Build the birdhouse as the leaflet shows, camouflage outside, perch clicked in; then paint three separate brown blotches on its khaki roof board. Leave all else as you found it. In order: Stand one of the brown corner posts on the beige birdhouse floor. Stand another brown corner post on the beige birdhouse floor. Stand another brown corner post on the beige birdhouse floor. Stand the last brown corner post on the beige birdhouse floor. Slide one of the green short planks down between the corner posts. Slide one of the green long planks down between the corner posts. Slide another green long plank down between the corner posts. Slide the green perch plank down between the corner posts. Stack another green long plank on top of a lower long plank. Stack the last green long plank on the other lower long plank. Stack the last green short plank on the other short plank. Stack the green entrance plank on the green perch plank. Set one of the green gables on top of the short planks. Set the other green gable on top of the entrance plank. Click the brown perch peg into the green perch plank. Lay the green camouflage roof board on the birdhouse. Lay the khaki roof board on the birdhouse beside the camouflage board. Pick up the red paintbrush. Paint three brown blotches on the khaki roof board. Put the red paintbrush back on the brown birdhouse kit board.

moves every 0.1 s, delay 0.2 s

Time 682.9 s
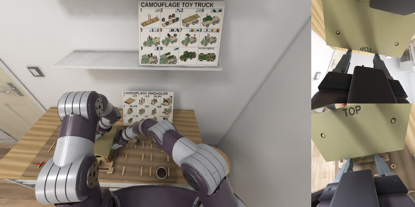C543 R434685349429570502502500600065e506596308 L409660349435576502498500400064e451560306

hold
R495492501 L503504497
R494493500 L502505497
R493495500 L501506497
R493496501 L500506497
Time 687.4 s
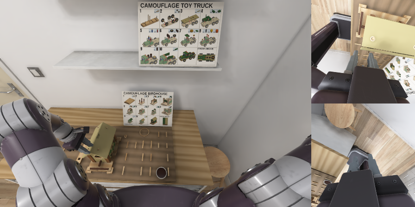C543 R633671292499600500568501426030e593558277 L411659324530595500501500600030e426554289

hold
hold
B500502500
B500509500
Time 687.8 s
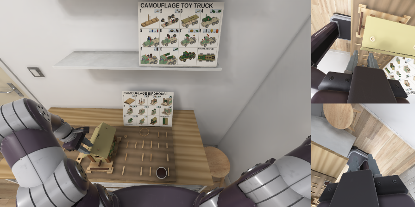C543 R633671292500600500567500426030e594558277 L411659324530595499501500600030e426554289

B500520500
B500530499
B499539499
B499548499
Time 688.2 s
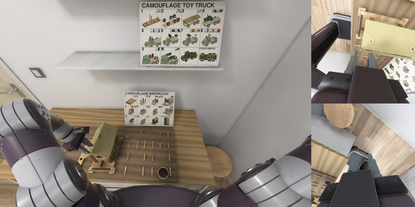C543 R632672292499600500567500426030e593558277 L410658324530596500501500600030e425554289

B500555499
B500560498
B499565498
B499568498
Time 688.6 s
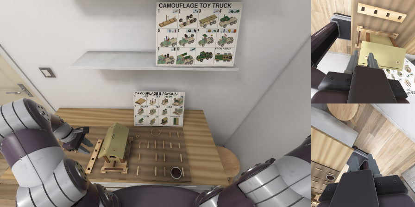C543 R633671292500600500567500426030e596558277 L411659324530595500501500600030e428554289

B499568499
B500567499
B500565498
B499562498
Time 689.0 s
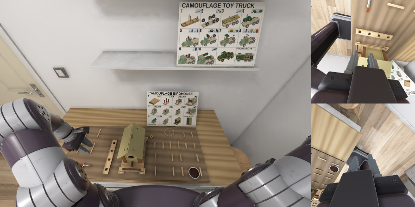C543 R634671292500600500567500426030e598558277 L411659324530595500501500600030e430554289

B499556499
B500549499
B500540499
B499531499
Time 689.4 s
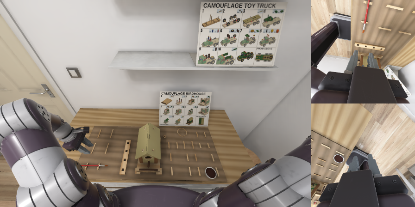C543 R634671292500600500567500426030e597558277 L412659324530595499501500600030e429554289

B499521500
B500511500
hold
hold
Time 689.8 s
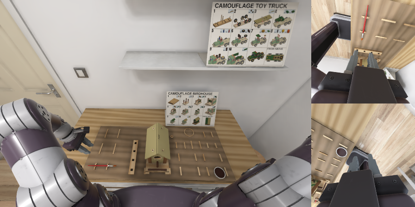C543 R634671292500600500567500426030e596558277 L412659324530595499501500600030e428554289

hold
hold
hold
L499506499500500499500
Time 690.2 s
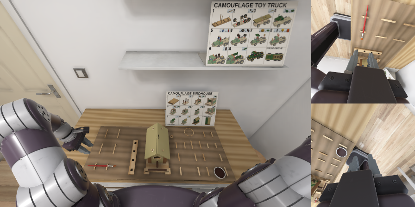C543 R633671292500600500567500426030e593558277 L411659324530595499501500600030e425554289

L500515499500500497500
L500528498500500494500
L500540497500500492500
L499551497500499490500
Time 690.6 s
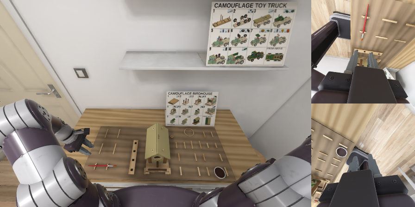C543 R633671292500600500567500426030e593558277 L411663324533594499501500600030e424556290

L499557497500499489500
L500558496501499489500
L501554497501499490500
L501543497501499492500
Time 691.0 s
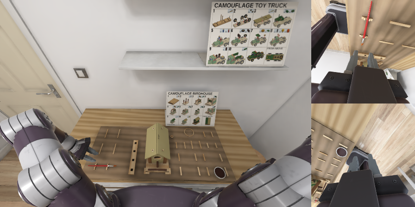C543 R633671292500600500567500426030e594558277 L412686323548588499500501600030e411572298

L500531497501500495500
L500517498501500497500
L500506499
hold
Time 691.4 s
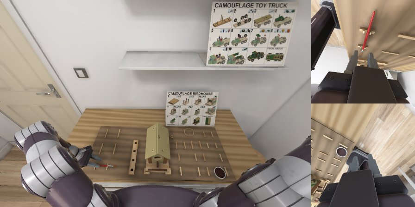C543 R634671292500600500567500426030e594558277 L412701322557582500500500600030e401592302

hold
L501503499
L501508500
L501513500
